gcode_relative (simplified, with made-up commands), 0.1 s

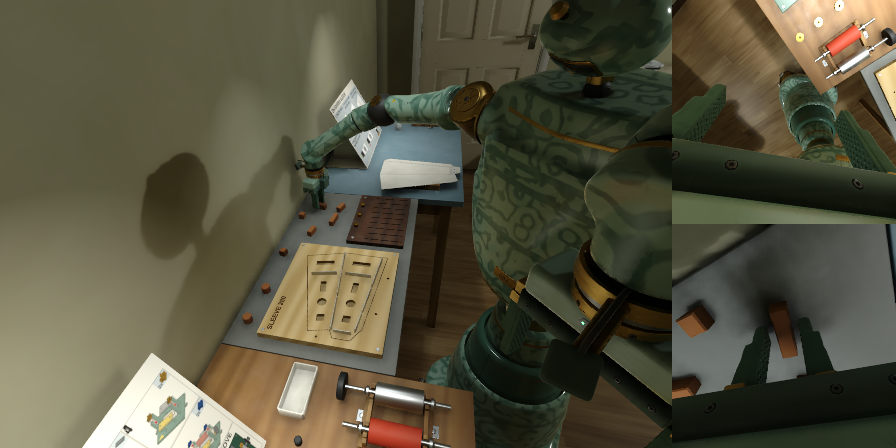R 308 -707 22, 0 0 -100, -80 -60 0, 30. L 451 291 443, 0 0 -100, 0 -100 0, 110. Base. Camera 678 357 762, -30 -74 -60, -90 43 -8

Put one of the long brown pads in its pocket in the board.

T1 G91 G1 X-0.6 Y0.5 Z-0.6 A0.0 B0.0 C0.0 S0.0
